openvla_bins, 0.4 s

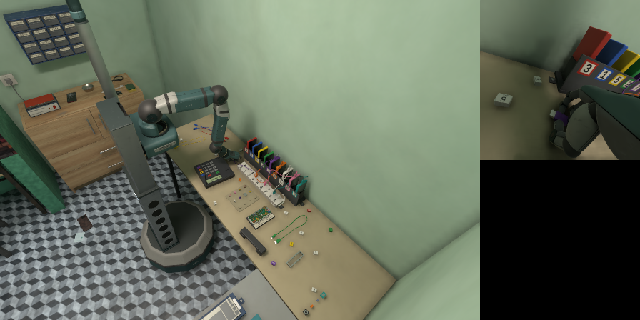R -42 9 1719, -3 50 86, 100 -5 6, 1, tips 18 36 104, 23 61 106, 6 43 68. Base. Camera 1249, 1 -69 -73

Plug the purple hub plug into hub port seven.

127 121 132 170 160 158 1 128 129 128 128 127 128 128 128 126 128 128 128
